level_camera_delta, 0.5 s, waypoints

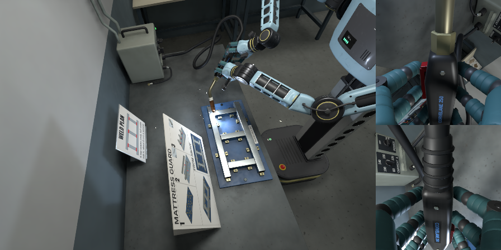R 153 632 815, -64 64 42, 69 72 -6, 29, tips 19 -22 130, 19 23 130, -19 22 130, -19 -23 131. L 112 670 750, -35 55 75, -74 -65 13, 39, tips 19 27 130, 19 -28 130, -19 -28 131, -19 27 130. Base. Camera 1668, -8 84 54, 100 9 0

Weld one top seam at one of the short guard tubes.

R499488504503498503485t499531485i501455474m502458477r501547462 L499491504500500500487t500501500i500501500m500499500r500500501 B500500500
